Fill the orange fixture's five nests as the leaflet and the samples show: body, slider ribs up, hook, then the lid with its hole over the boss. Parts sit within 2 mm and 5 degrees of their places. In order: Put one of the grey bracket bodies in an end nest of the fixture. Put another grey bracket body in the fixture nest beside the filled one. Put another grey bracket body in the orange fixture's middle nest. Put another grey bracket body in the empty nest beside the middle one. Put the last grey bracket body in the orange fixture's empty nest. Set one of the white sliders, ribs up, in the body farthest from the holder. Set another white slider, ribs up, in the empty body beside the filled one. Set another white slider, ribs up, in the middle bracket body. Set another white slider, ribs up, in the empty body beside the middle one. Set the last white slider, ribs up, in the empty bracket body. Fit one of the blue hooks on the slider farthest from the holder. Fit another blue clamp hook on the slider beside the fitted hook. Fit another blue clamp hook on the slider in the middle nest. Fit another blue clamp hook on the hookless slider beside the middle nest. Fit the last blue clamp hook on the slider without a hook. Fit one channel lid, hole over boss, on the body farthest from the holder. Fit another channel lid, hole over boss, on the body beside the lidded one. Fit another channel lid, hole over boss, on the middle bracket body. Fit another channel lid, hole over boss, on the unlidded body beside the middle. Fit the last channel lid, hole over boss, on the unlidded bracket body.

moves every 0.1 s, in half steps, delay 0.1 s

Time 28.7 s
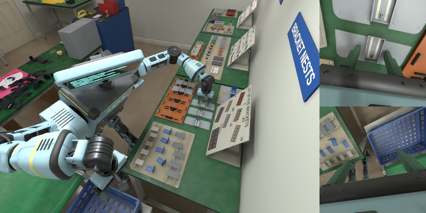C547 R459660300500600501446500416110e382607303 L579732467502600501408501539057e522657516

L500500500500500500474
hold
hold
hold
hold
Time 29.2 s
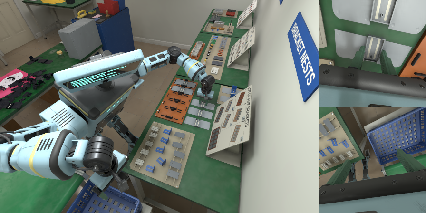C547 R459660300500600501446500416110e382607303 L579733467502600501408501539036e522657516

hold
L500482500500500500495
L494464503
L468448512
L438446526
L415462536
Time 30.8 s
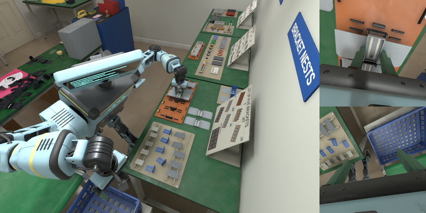C547 R459660300500600501446500416110e382607303 L534723486502600502407501537036e486669548

hold
L500502500
L500506500
L500510500
L500512500
L500512500
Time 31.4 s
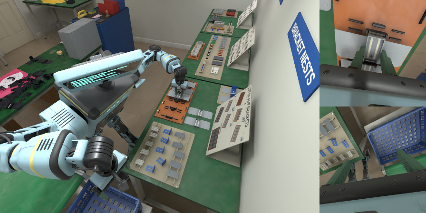C547 R459660300500600501446500416110e382607303 L534725486502600502407501537036e487669548

L500510500
L500510500
L500512500
L500512500
L500510500
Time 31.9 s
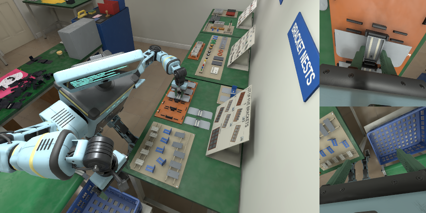C547 R459660300500600501446500416110e382607303 L534728486502600502407501537036e487669547

L500510500
L500508500
hold
hold
L500500500500498500511
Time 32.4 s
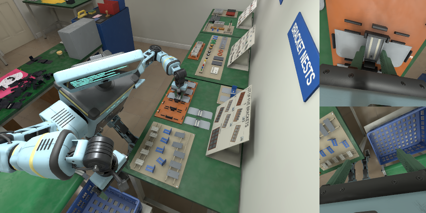C547 R459660300500600501446500416110e382607303 L534730486502600502407501537036e487668547

hold
L500500500500500500500
hold
hold
hold
L501486498
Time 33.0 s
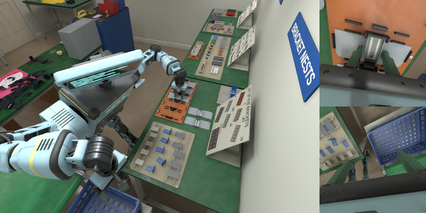C547 R459660300500600501446500416110e382607303 L534730486502600502407501537047e487668547

L506472494
L522462476
L540462456500500500510
L556478439
L563494430
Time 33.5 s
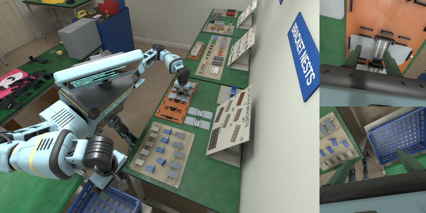C547 R459660300500600501446500416110e382607303 L542722477502600502407501537057e498663541

L568502425500498500500
Re500500500 L565506426e577460426
L565506426
L569504428
L565508431
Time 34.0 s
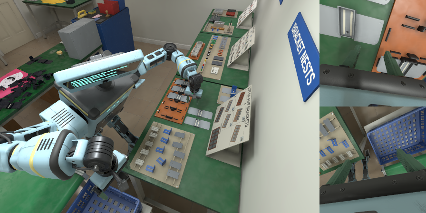C547 R459660300500600501446500416110e382607303 L560723457502600502407501536057e518654521

L560508435
L542510452
L525510470498498499500
L512506486
L504502497500500500500
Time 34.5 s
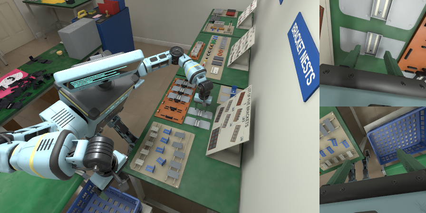C547 R459660300500600501446500416110e382607303 L570725445501600501407501536057e526653508

hold
hold
L499514502e499500497
L501528503e503502495
L502530501
L500524500
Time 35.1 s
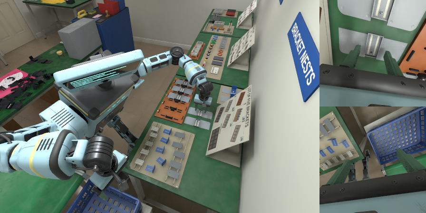C547 R459660300500600501446500416110e382607303 L570728445501600501407501536057e526653507

L500516500
L500510500
hold
hold
L500500500500500500474
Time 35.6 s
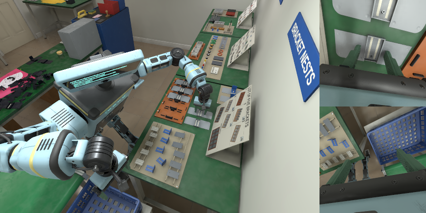C547 R459660300500600501446500416110e382607303 L570733445501600501407501536057e527654506

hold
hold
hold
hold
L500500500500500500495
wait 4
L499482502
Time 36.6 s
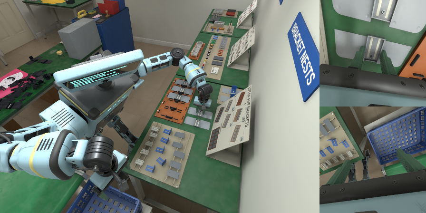C547 R459660300500600501446500416110e382607303 L570733445501600501407501536036e527654506

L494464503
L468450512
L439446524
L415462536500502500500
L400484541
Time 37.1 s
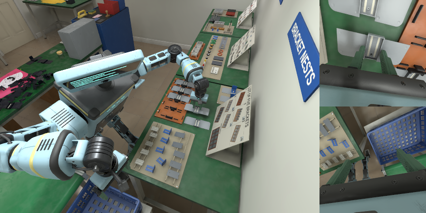C547 R459660300500600501446500416110e382607303 L559721450502600501407502536033e521652517

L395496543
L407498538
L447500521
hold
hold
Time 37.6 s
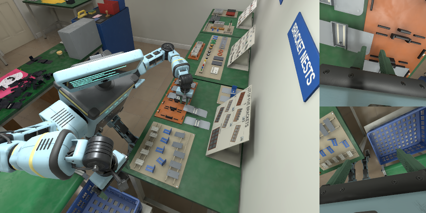C547 R459660300500600501446500416110e382607303 L541721458503600501407502537031e511657530

L512498495
L524494490501500503500
L545498481503500506500
L563504473503500511526
L574510469505500512500
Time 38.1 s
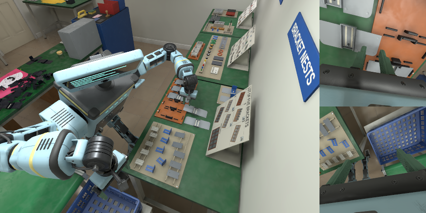C547 R459660300500600501446500416110e382607303 L550720454497600503407496537032e518654522

L571512470505500512500
L551512478502500508500
L530510487501500503500e515496467
L514506496e506494485
L504502500
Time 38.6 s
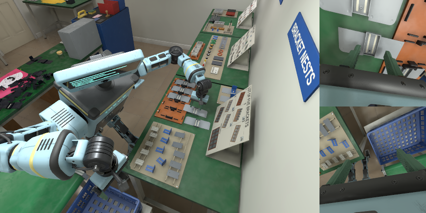C547 R459660300500600501446500416110e382606303 L561723449490599505408489537057e525653510

L500502500500500500500
hold
L500502500
L500514500
L500526500
L500528500
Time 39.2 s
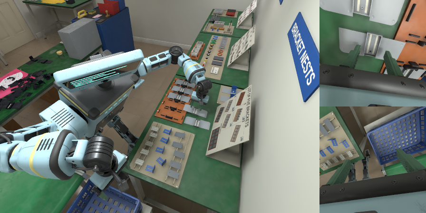C547 R459660300500600501446500416110e382607303 L562725449490599505408489537057e525654509

L500524500
L500516500
L500510500
hold
hold
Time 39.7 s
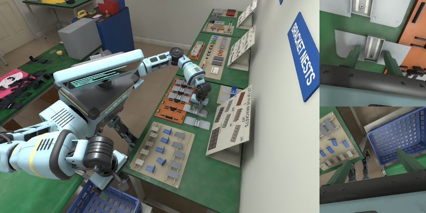C547 R459660300500600501446500416110e382607303 L562730449490599505408489537057e526655509

L502500501500500500474
hold
L500500500
hold
hold
hold
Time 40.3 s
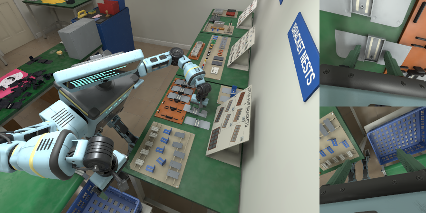C547 R459660300500600501446500416110e382607303 L562730449490599505408489537052e526655509

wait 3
L500500500500500500495
hold
hold
L500488500
L495474502
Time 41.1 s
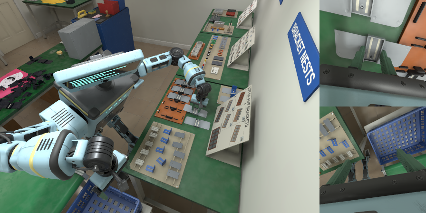C547 R459660300500600501446500416110e382607303 L562729449490599505408489537036e525655509

L474462511499500497500
L450462521498500495500
L429470530498500495500
L416482534497500494500
L410492535497502494500
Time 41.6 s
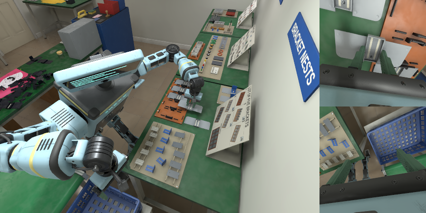C547 R459660300500600501446500416110e382607303 L550721454495600504407494537036e520654519

L413496535497502494500
L416502534498500495500
L424508531498500495500
L446512523
L471514512498500499500
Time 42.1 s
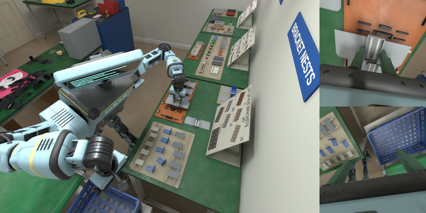C547 R459660300500600501446500416110e382607303 L527722463502600502407501538036e504661537

L487510502
L496504500
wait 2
L502502501
L501508503
L501510503
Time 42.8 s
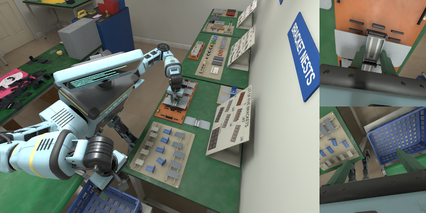C547 R459660300500600501446500416110e382607303 L526724464502600501407501537036e503661538

L499510502
L500512500
L500512500
L500512500
L500512500
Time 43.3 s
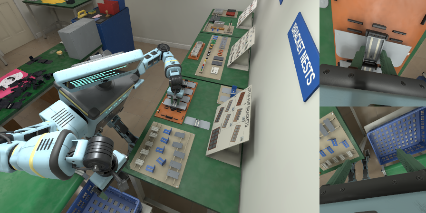C547 R459660300500600501446500416110e382607303 L526727464502600501407501537036e503662538

L500510500
L500510500
L500512500
L500508500
hold
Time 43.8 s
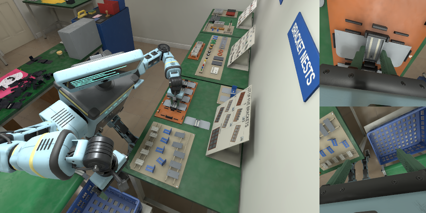C547 R459660300500600501446500416110e382607303 L526730464502600501407501537036e503662537

L500500500
hold
hold
L500500500500500500511
hold
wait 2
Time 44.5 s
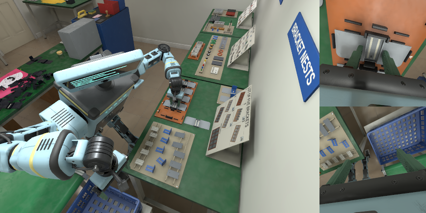C547 R459660300500600501446500416110e382607303 L526730464502600501407501537047e503662537

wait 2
L502488496
L507476490
L525466470
Re502500501 L545466451500500500510e550470454
L558476436
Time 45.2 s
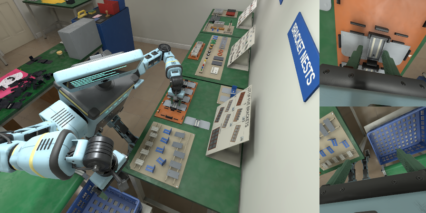C547 R459660300500600501446500416110e382607303 L529725460502600501407501537048e509659532

L563490430500498500500
L565500426
L565504426
L565506426e547482414
L565508426e542482411
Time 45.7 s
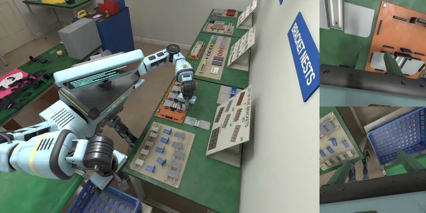C547 R459660300500600501446500416110e382607303 L545723442501600501407501537057e522653515

L564506428e536494417
L556508435499498497500e528502424
L541510454
L527510471
L514504487
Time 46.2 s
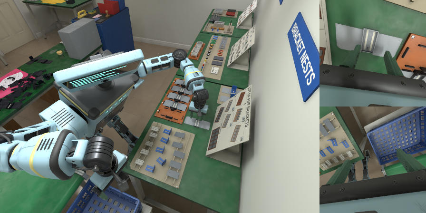C547 R459660300499600501446500416110e382606303 L560725424501600501407501536057e531652493

L504502497500500500500
hold
hold
L498514499
L498528499
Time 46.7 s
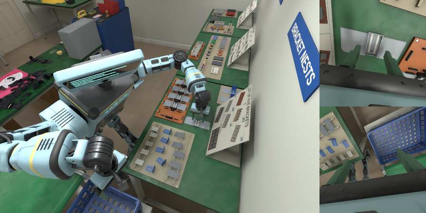C547 R459660300500600501446500416110e382606303 L561726422501600501407501536057e531652492

L500530500
L500524500
L500516500
L500510500
hold
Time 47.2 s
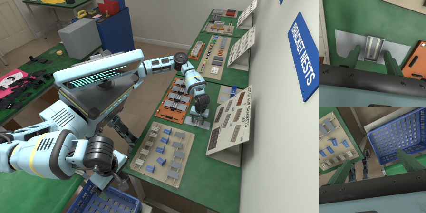C547 R459660300500600501446500416110e382606303 L561732422501600501407501536057e532655491

hold
L500500500500500500474
hold
hold
hold
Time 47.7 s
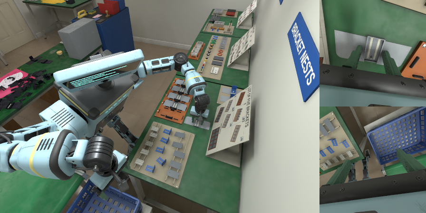C547 R459660300500600501446500416110e382606303 L561733422501600501407501536037e532655491

hold
hold
L499500502500500500495
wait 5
L500482500
L495464502
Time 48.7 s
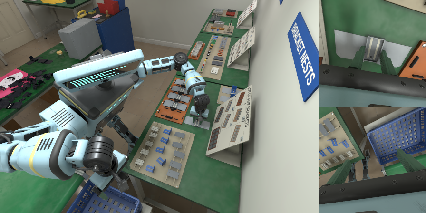C547 R459660300500600501446500416110e382606303 L561733423501600501407501536036e532655491

L470448513
L440446527
Re502500501 L416462536500502500500e479478559
L401484544e475488562
L393496546e475502559
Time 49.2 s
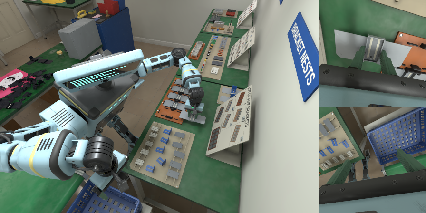C547 R459660300500600501446500416110e382606303 L550721428503600501407502537036e528650501

L393498546e474508556
L395504547501502503500e473508554
L404508543
L428512532
L455516519
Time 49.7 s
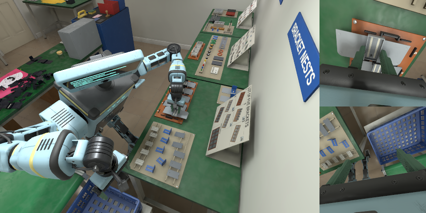C547 R459660300500600501446500416110e382607303 L523722440503600501407502538036e521652516

L480512507
hold
L500500500
hold
hold
L500500500503500499500
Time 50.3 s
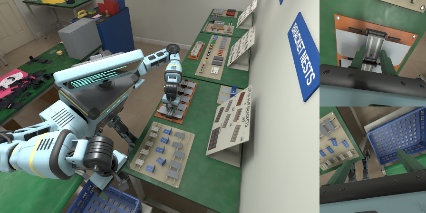C547 R459660300500600501446500416110e382607303 L517724442502600501407502538036e520653518

L500500500504500497500
L501502498504500497500
L500508500
L500512500
L500512500
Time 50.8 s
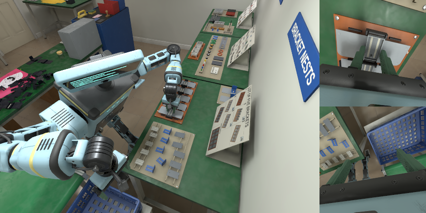C547 R459660300500600501446500416110e382607303 L517725442503600503407502538036e521653516

L500510500
L500510500
L500512500
L500512500
L500510500
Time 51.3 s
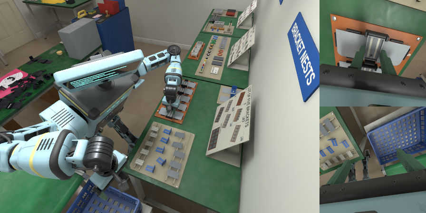C547 R459660300500600501446500416110e382607303 L517728442503600503407502538036e522654516

hold
hold
L499500502500500500511
hold
hold
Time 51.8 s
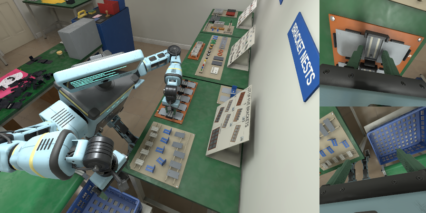C547 R459660300500600501446500416110e382607303 L517729442503600503407502538047e522655516

hold
L499486497500498500500
L497472494500494500500
L489468487500484500500
L482472479498472499495e509478480
